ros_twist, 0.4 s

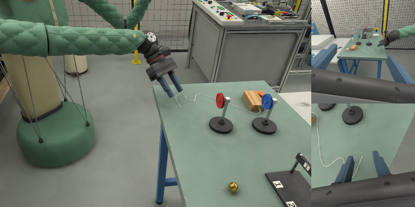R 969 -22 63, 72 -8 -69, -11 -99 -1, 42. L 606 454 332, 81 -58 -7, -58 -76 -29, 110. Camera 1335 -676 536, -46 67 -58, 81 59 4

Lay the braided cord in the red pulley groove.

right_twist: {linear: {x: 0.035, y: 0.036, z: -0.059}, angular: {x: -0.01, y: 0.06, z: -0.03}}
right_gripper: {position: 0.042}
left_twist: {linear: {x: 0.000, y: 0.000, z: 0.000}, angular: {x: 0.00, y: 0.00, z: 0.00}}
left_gripper: {position: 0.110}
